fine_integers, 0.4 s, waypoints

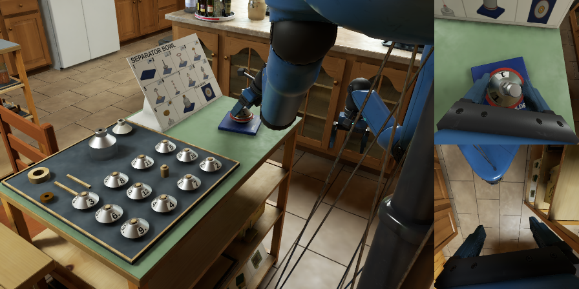R 360 -302 879, -2 1 -100, 75 66 -1, 94. L 668 -32 948, 52 21 -83, 36 -93 -1, 71. Base. Camera -429 647 1579, 75 -40 -53, -45 -89 2
36016,-30223,87859,-12812,-28448,21,9400,66840,-3157,94825,-28512,-5326,-8685,7051,0,0,0

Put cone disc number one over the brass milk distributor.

36015,-30223,87855,-12811,-28447,23,9400,66835,-3146,94790,-28527,-5314,-8695,8149,-1,-9,2
